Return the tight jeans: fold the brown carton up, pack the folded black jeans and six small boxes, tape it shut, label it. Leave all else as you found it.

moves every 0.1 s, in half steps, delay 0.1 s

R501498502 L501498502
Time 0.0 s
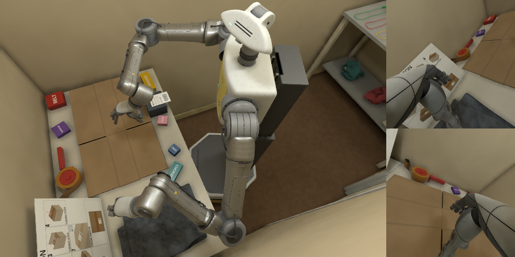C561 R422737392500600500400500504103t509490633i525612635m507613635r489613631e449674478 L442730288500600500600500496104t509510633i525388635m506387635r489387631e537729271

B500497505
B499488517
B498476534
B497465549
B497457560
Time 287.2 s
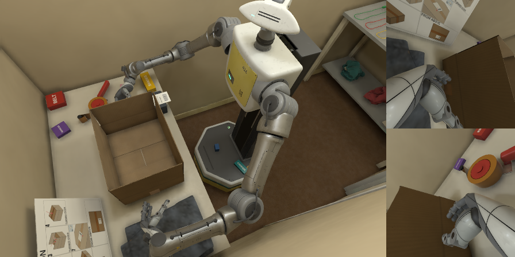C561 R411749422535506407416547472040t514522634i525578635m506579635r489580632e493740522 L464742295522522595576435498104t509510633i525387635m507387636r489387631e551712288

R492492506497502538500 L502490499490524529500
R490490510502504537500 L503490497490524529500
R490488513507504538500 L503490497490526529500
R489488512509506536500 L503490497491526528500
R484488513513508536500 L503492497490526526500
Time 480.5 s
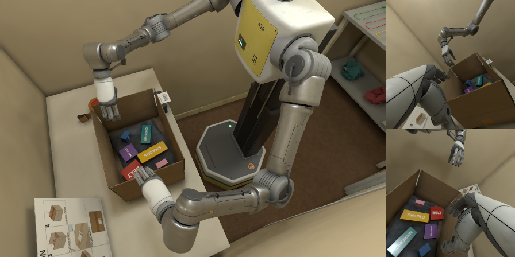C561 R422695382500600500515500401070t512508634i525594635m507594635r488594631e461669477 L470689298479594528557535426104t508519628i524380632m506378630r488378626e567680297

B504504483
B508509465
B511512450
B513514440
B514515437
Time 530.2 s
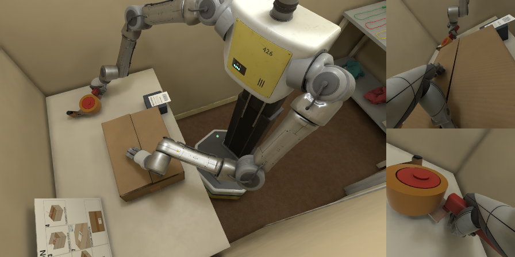C561 R364776463501600501402500521000t523567613i522544581m506539577r490534573e442659483 L449752343499600500582501443104t506540614i525358612m506357613r488357608e556698315

hold
R505482503
R509462505m498507478
R512448508e495450525
R512444508 Lm500501500
R513436510
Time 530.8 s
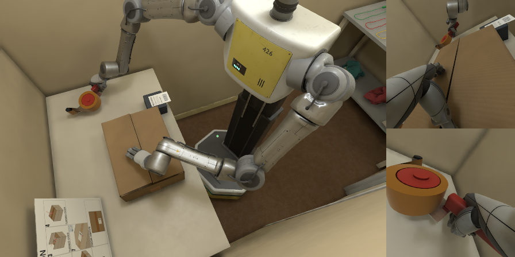C561 R365769465500600501402500521000t523567613i522544581m506539577r490534573e441653487 L449752343499600500582501443104t506539614i525358611m506357613r488357608e556698315

R516426513i501502478
R518414516
R521404519m499507478
R522398521
R522396521e515412531 Li500500501e494498502
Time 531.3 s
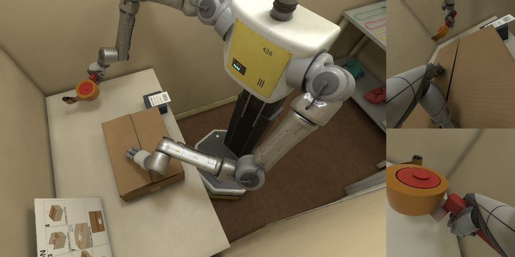C561 R369748469500600501402499521000t523567613i522544581m506539577r490533573e443634497 L449752343499600500582501443104t506540614i525357611m507357612r488357608e556698315

R521396519e520416528 Lm500502502
R521398519r498511478e527416527 Lt500498502
R518422516
hold
R503490500
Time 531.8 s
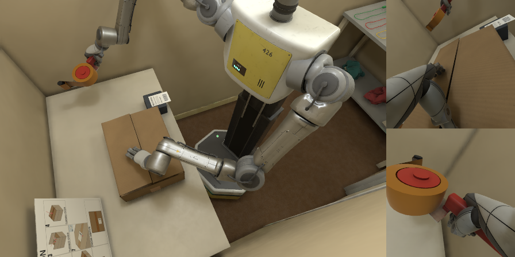C561 R374725474500600501402500521000t523567613i522544581m506539577r490533573e449612505 L449751343499600500582501443104t506539615i525357612m506357612r488357608e555698314

R500496500 Li500501500
hold
hold
R504494499496500501500
Ri500502478
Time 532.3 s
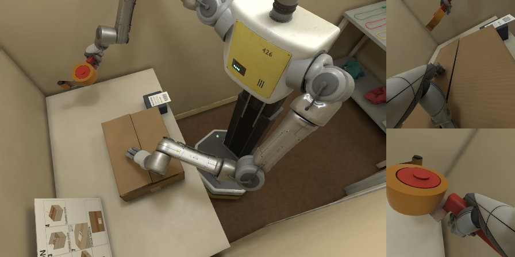C561 R374725474501600501402500521000t523567613i522544581m506539577r490533573e449611505 L449752343499600500582501443104t506539614i525358612m506357612r488357608e556698314

R503496500497500503500
hold
hold
R503492497497498503500
R508484488503488510500 Lt500498501
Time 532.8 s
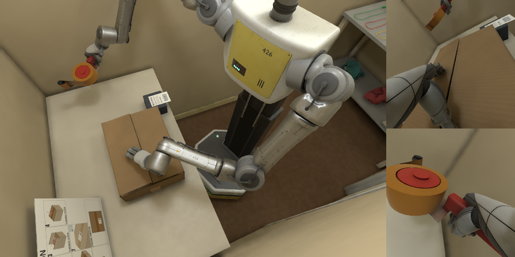C561 R374726474500600500402500521000t523567613i522544581m506539577r490533573e449611505 L449752343499600500582501443104t506539614i525358612m507357612r488357608e555698314

R515478477510478518500
R519476472512474521500
R519474472512472524500
R517474473512472524500
R517476473510472522500
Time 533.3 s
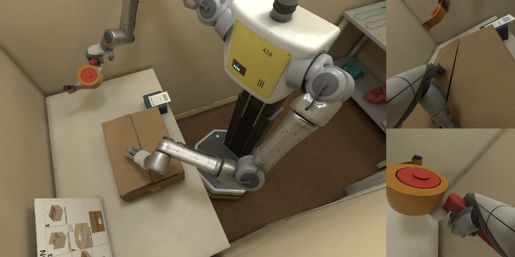C561 R376720469482598510402482499000t523567613i522544580m506539577r490533573e451610507 L449752343499600500582501443104t506539615i525358612m507357612r488357608e555698314

R515476475512472521500i501502478
R517476473512472521500
R518476475510472522500
R517476476510472522500
R517478476511474520500
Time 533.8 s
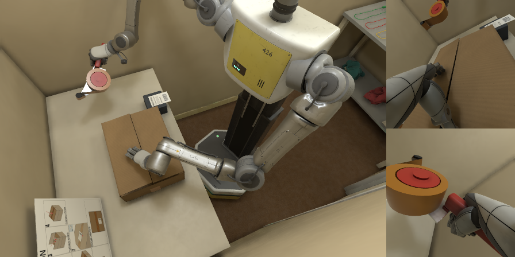C561 R379715462459590515411464470000t523567613i522544580m506539577r490533573e452610508 L449752343499600500582501443104t506539615i525358612m507357612r488357608e555698314

R518478475511474520500
R518478475512472521500 Lt500499501
R517476476512472521500
R515478477512472521500
R515478477512472521500
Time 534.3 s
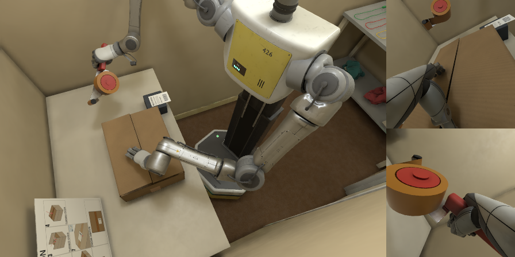C561 R382709456438577514431454444000t523567613i522544580m506539577r490533573e453611509 L449752343499600500582501443104t506539614i525358612m506357612r488357608e555698314

R517478476511472520500i500502478
R515478477511472520500
R516478479512472521500
R516478479512472521500
R515478477512472518500
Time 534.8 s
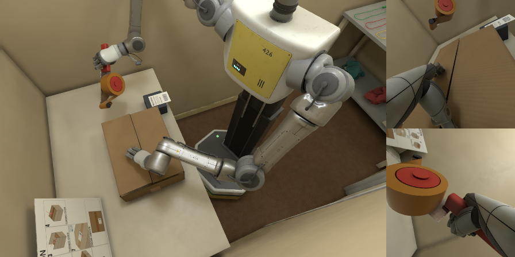C561 R385703449421561505458452423000t523567613i522544580m506539577r490533573e453611509 L449752343499600500582501443104t506539614i525358612m506357612r488357608e555698314

R514478479512472518500
R514478479514472520500
R514478479514474520500
R514478479512474518500
R514478479512472518500
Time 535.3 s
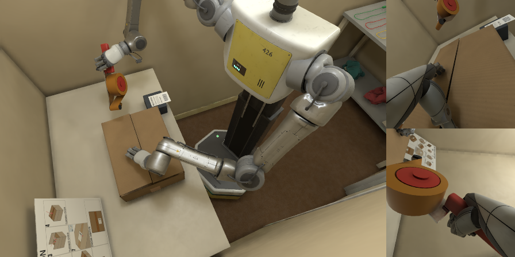C561 R387698443411544491489458410000t523567613i522544580m506539577r490533573e453610509 L449752343499600500582501443104t506539614i525358612m506357612r488357608e555698314

R514478479514472520500
R514478479514472520500m499507478
R514478479512472518500
R514478479512472518500
R511476478515472519500
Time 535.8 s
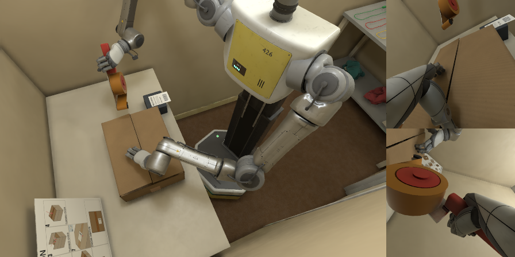C561 R390692437408528472520472406000t523567613i522544580m506539577r490533573e453608509 L449752343499600500582501443104t506540614i525358612m506357612r488357608e555698314

R510478481515474519500
R508486488509484511500 Lt500498502
R505492496i501502478
hold
R503496500502500496500
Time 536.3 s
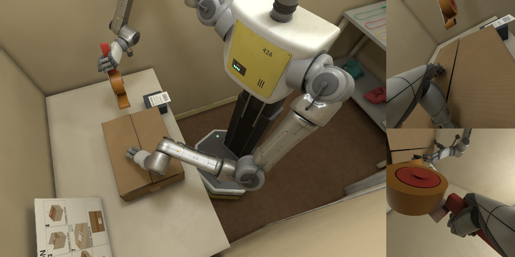C561 R392689433410520461536483408000t523567613i522544580m506539577r490533573e454606509 L449752343499600500582501443104t506539614i525358612m506357612r488357608e555698314

Lm500501501
hold
hold
R504496499500500497500
R499516511503500497500i500502478 L503508500
R490552532507500499500e480534488 L503514500
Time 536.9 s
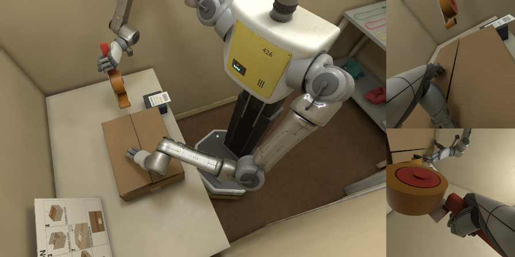C561 R392689433410521461536483408000t523567613i522544580m506539577r490533573e454606509 L449752343499600500582501443104t506539614i525358612m507357612r488357608e555698314

R486580543508500501500e473552483 L503518500499502498500
R486588537507500502500 L502520499
R492588525 L502518499500502497500
R499584511497502497500 L504516499
R501580502493502495500
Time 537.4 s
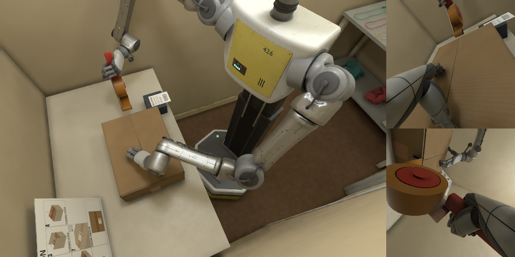C561 R388711442410521461537488408000t523567613i522544580m506539577r490533573e448620505 L449753343500600499582500442104t506540614i525358612m506357612r488357608e555697315

R503574497491502492500
R503560497487502490500
R505544496481502490500 Lm500501502
R505526496482500491500 Lm501501503
R503510497491500495500
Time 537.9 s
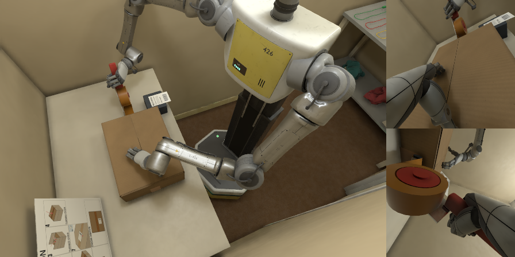C561 R388728441411521459536474410000t523567613i522544580m506539577r490533573e446640500 L449753343500600499582499442104t506540614i525358612m506357611r488357608e555698315

hold
hold
R505498491
R507500484 Lm501503502
hold
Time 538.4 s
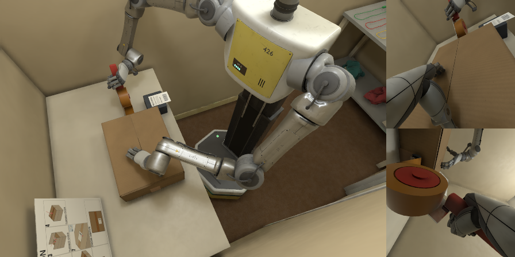C561 R389729441412521458536473411000t523567613i522544580m506539577r490533573e446643500 L449753343500600499582500442104t506540614i525358612m506356612r488357608e555698315

R505496491
Lm501503503
hold
R503494495
R503478495 Lt500497502
R503458495
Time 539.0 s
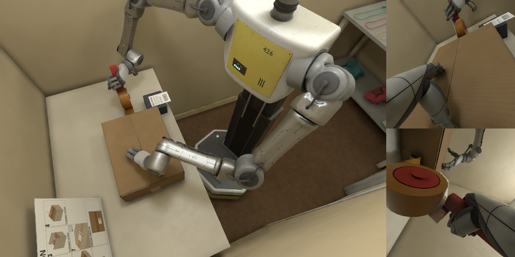C561 R389729440412521458537474411000t523567613i522544580m506538577r490533573e446642499 L449753343500600499582499442104t506540614i525358612m506356611r488357608e554698315

R502448496 Lt500497503m500504504
R503448495
R505450491500502497500
R506450488506502501500
R506448485510502502500
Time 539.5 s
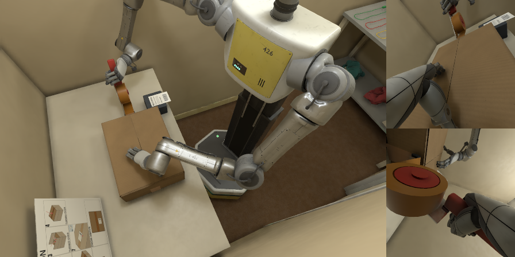C561 R389718440412521458537476410000t523567613i522544580m506538577r490533573e446631503 L449753343500600499582500442104t506540614i525358612m506356612r488357608e555698315

R507450484514502504500
R511458478517502505500 Lm501505504
R513464471519502505500
R513468466521500506500i501502478
R518470465521498506500
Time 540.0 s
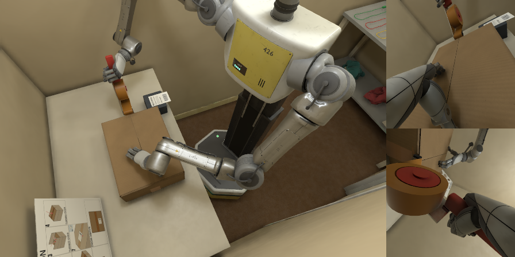C561 R391707434410521463536492407000t523567613i522544580m506538577r490533573e449619506 L449753343500600499582500442104t506540614i525358612m506356612r488357608e554698315

R518470465521500506500
R518474462521500506500 Lm501506503
R518480459519498505500
R520484458519498505500
R520486458518500506500 Lm501506504
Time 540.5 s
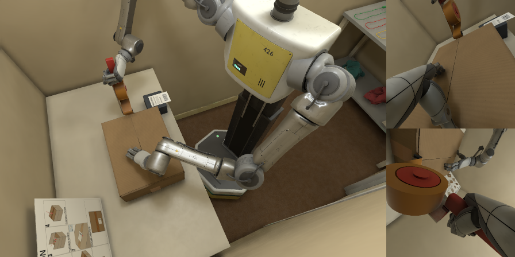C561 R395701425408521467536513408000t523567613i522544580m506538577r490533573e450612506 L449753343500600499582500442104t506540614i525358612m507357612r488357608e554698315

R520486458518500506500 Lt500496503
R520490461515498503500e491502489
R516496466514498501500e490506488
R514498470513500503500e490510488
R514500473511500504500
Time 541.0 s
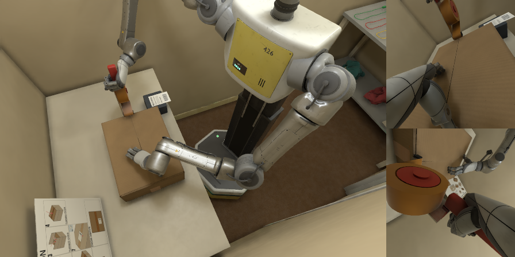C561 R399699415407520470535529411000t523567613i522544580m506538577r490533573e448613505 L449753343500600499582499442104t506540614i525358612m507357612r488357608e554697315

R513502474511500504500 Lm501507505
R512504477511500504500
R509504485
Rr497511478
hold
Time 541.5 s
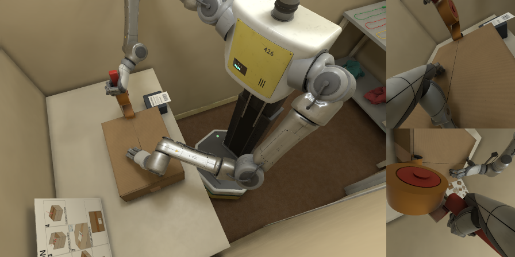C561 R402698408407521471535537414000t523567613i522544580m506538577r490533572e447615503 L449753343500600499582500442104t506540614i525358612m506357612r488357608e554697315

hold
R509504485503500503500i500502478
R516504469507500505500m498508479 Lt500496504
R520504461 Lm501508505
R518502459505500506500
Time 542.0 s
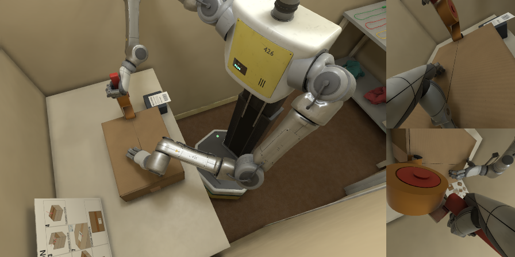C561 R404698404407521471535539415000t523567613i522544580m506538577r490533572e445616502 L449753343500600499582500442104t506540614i525358612m506357612r488357608e554697315

R519502456505502506500
R521502452505502506500
R524502447504500505500
R526502443504500505500
R528502439505502506500e471542449
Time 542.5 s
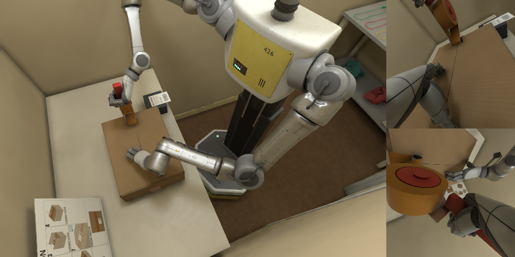C561 R409698392406521472535544417000t523567613i522544580m506538577r490533573e440623495 L449753343500600499582500442104t506540614i525358612m506357612r488357608e554697315

R526502443e471534446
R518504465501500504500
hold
Lt500495504m501509505
Ri501502478
